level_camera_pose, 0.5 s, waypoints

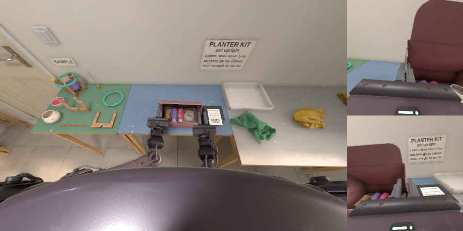R 156 541 342, 0 -6 100, 100 -3 0, 18. L -82 564 399, 5 -6 100, 100 -2 -5, 2. Base. Head 0 58. Camera 685, 0 85 53, 100 0 0
R539635336500494600600497500018 L480641350505494600600498495002 B500500500 E500500

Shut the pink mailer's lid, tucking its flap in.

R537611331446492584582474550028 L480642350505497600600498495003
